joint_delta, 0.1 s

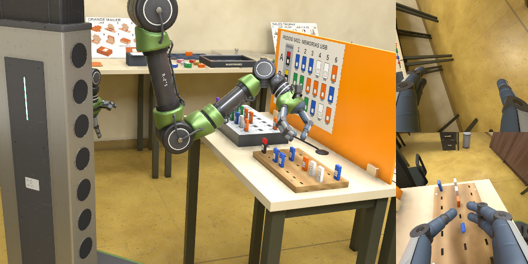R joints 47 6 122 137 87 -27, 220 -634 865, -68 -38 -63, -55 83 10, 18, tips 0 -18 146, 12 17 147, -12 17 146. L joints 0 -8 119 0 -104 0, 510 221 700, 72 0 -69, -69 0 -72, 126, tips 0 75 145, 12 -74 147, -12 -74 147. Torso joints 458. Base. Camera -1029 -807 1263, 89 34 -31, 38 -93 5

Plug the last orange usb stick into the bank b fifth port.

R577485480546431475500t500500500i500500500m500500500 L500500500500500501500 B500500500
